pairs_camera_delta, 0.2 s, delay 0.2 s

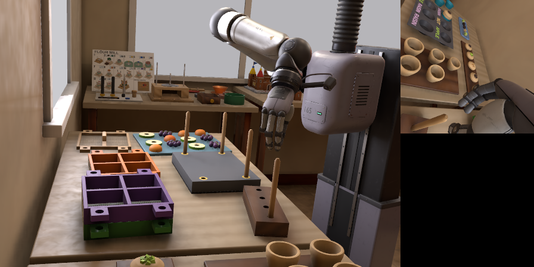R 158 19 854, -7 96 25, -47 19 -86, 25, tips 12 21 105, 20 58 105, 5 59 105, -8 34 55. Base. Camera 420, 7 -97 -25

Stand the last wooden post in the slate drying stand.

position x=+4 y=+2 z=-2 rotation rx=-0.3 ry=-0.2 rz=-0.1 thumb thumb_x=+0 thumb_y=+0 thumb_z=+0 index index_x=+1 index_y=-1 index_z=+0 middle middle_x=+0 middle_y=+0 middle_z=+0 ring ring_x=+0 ring_y=+0 ring_z=+0 | base forward=+0 left=+0 turn_left=+0.0
